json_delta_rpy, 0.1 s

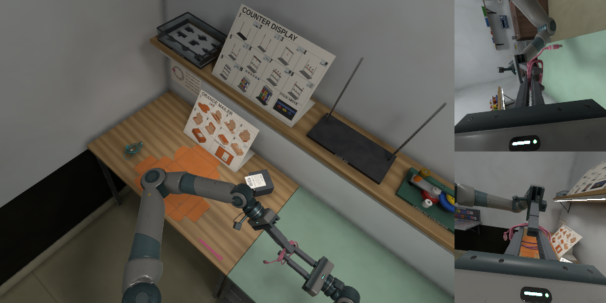R 527 5 1240, -1 100 0, 100 1 0, 34. L 531 -6 1255, 0 -93 -38, 0 38 -93, 6. Base. Camera 68 47 2308, 49 30 -82, 64 -76 11

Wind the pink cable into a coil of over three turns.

{"right": {"position": {"x": 0.2, "y": 1.8, "z": -0.1}}, "left": {"grip": 0.00}}
